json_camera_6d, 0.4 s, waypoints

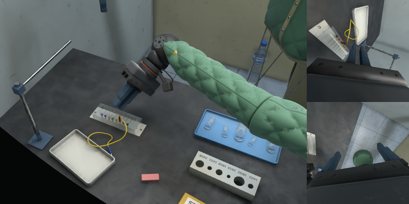R -172 -348 1103, 0 68 73, -17 -72 67, 110. L -98 5 944, -66 74 14, -57 -37 -73, 12. Camera 802, 0 -68 -73
{"right": {"position": [-0.172, -0.348, 1.103], "rotation": [-0.985, 0.125, -0.118, -0.172, -0.722, 0.670], "gripper": 0.110}, "left": {"position": [-0.098, 0.005, 0.944], "rotation": [0.492, 0.558, -0.668, -0.573, -0.371, -0.731], "gripper": 0.012}}

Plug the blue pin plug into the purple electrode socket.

{"right": {"position": [-0.172, -0.348, 1.103], "rotation": [-0.985, 0.124, -0.119, -0.172, -0.722, 0.671], "gripper": 0.110}, "left": {"position": [-0.113, 0.013, 0.929], "rotation": [0.788, 0.589, -0.179, -0.293, 0.103, -0.951], "gripper": 0.012}}
